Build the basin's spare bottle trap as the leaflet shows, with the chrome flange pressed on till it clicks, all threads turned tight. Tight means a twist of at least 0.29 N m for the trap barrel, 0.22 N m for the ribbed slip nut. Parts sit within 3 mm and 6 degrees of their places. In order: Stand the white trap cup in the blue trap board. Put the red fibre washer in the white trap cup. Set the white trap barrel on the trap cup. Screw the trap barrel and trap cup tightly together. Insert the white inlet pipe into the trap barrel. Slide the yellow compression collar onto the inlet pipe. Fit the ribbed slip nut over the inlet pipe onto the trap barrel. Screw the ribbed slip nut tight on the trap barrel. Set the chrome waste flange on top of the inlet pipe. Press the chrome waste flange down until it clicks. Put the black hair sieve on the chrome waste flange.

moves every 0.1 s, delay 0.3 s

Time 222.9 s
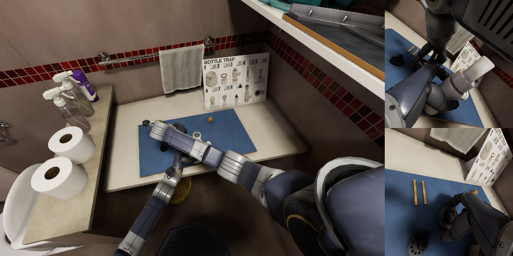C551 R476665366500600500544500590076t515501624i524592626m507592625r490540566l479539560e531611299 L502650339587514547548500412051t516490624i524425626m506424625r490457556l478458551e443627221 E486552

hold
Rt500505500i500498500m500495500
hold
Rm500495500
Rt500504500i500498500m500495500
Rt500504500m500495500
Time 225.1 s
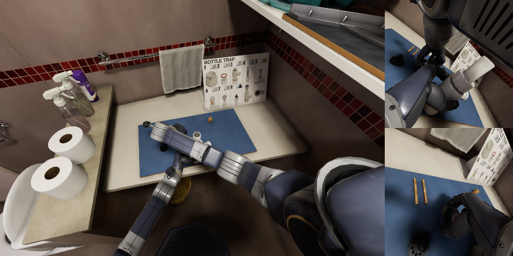C551 R476667366500600500544500590043t515515625i524577626m506571625r490540566l479539560e531611299 L502650339587514547548500412051t516490624i524425626m506424625r490457556l478458551e443627221 E486552

Rt500503499i500498499
Rt501514498i499495499m500495499r500501498l500500498
Rt502521496i499492498m500492498r500500497
R500498499t502521496i499490497m500491497r500500497l501500497
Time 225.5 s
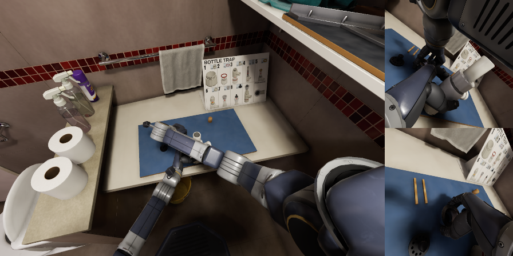C551 R476667366500600500544500590041t515515625i524571626m506571625r490540566l479539560e531611299 L502650339587514547548500412051t516490624i524425626m506424625r490457556l478458551e443627221 E486552

R500494499i499487497m499490497r500500497 Lt502462492
R500488499t501517497r500500497l501500498
R501483499i498488498r500500497l500500498
R501482499r500500497l500500498
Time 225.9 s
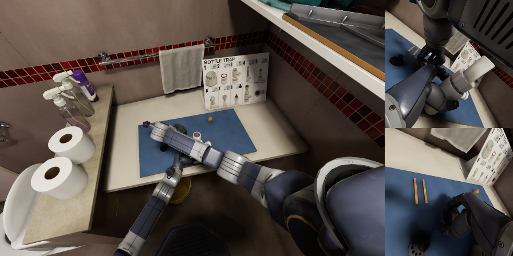C551 R476666366500600500544500590034t515521623i524570625m507569625r490540564l479539558e531611299 L502650339587514547548500412051t516490624i524425626m506424625r490457556l478458551e443627221 E486552

R500485499
R500489500t501519496r500501497l500501498
Rt502522495i498487496m500490496l500501498
R500498499t502525494i498485496m500488496l500501498
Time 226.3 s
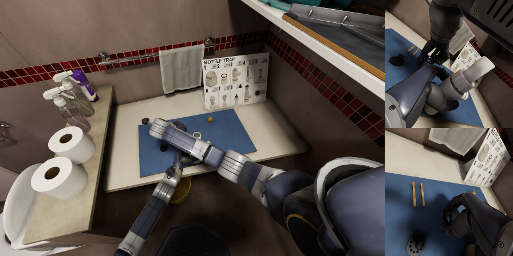C551 R476660365500600500545500590033t515521624i524569625m506569625r491540560l479539555e531611300 L502650339587514547548500412051t515490624i524425626m506424625r490457556l478458551e443627221 E486552

Rt502526494r499501499l500501498
Rt502526493r499501499
R500496499m500488495l500501499
R500489499501497501500
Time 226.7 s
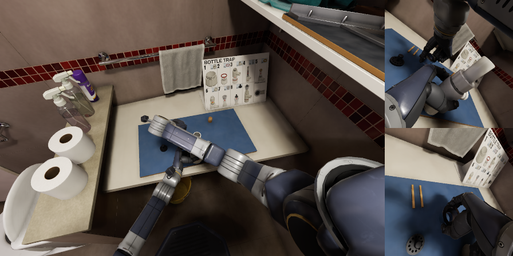C551 R476658366500600500545500590033t515521624i523569625m506568625r491541557l479541552e532610300 L502650339587514547548500412051t515490624i524425626m506424625r490457556l478458551e443627221 E486552

R500476499501491501500r500502499
R501457499502482502500
R501444498504474503500e525501504
R502442497505469503500e528499505
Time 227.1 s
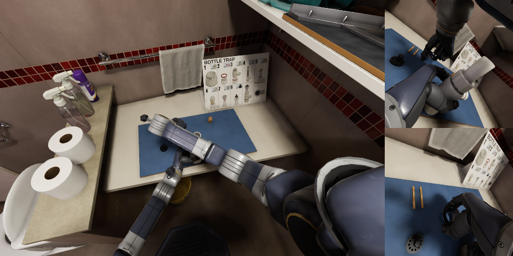C551 R476654366499600501541500591032t515521623i524569625m506569625r490542557l478542551e532611300 L502650339587514547548500412051t515490624i524425626m506424625r490457556l478458551e443627221 E486552

R503445496505467503500
R506448493506466503500
R512453488507466502500
R519460480507466501500
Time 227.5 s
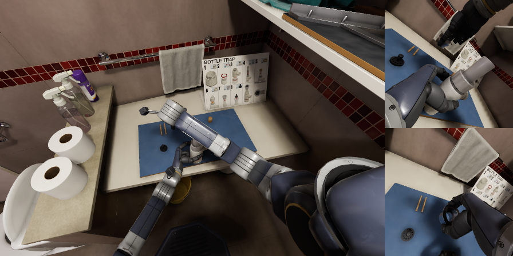C551 R476630365494600506501495600032t515521623i524569625m506569625r490543556l478542551e542611301 L502650339587514547548500412051t515490624i524425626m506424625r490457556l478458551e443627221 E486552

R526469472507466501500e533506485
R534482465508466501500e534512471
R539493459508468500500e529518459
R540501457508471500500e519519452
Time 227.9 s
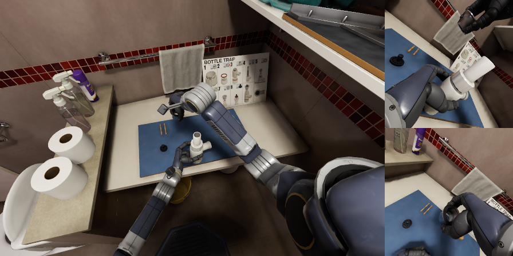C551 R482611359487599511451484586032t515521623i524569625m506569625r490543556l478542551e554612300 L502650339587514547548500412051t515490624i524425626m506424625r490457556l478458551e443627221 E486552

R534506463507476500500
R519510478504486499500
R506511491501493499500
hold
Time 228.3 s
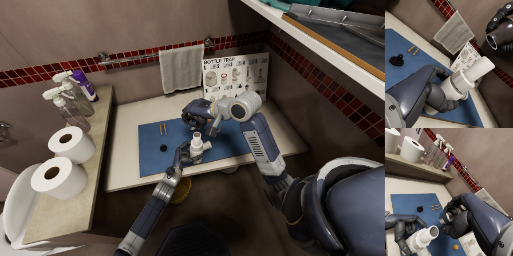C551 R499608342480596517419474552032t515521623i524569625m506569625r490543556l478542551e566619283 L501650339587514547548500412051t515490624i524425626m506424625r490457556l478458551e443627222 E486552

R500503499
R500501499
hold
hold
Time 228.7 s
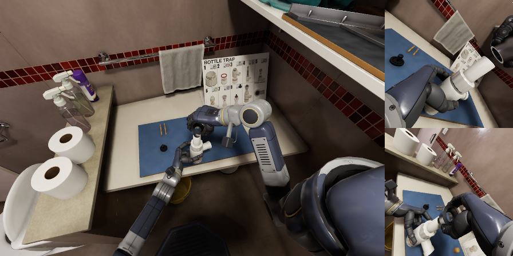C551 R502612338479596518414473543032t515521623i524569625m506569625r490543556l478542551e565622273 L502650339587514547548500412051t515490624i524425626m506424625r490457556l478458551e443627222 E486552

hold
hold
R500500499
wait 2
R501503498499500499500
R503508497498500499500
R502509498t502525494i498484496m500487495
R500507498
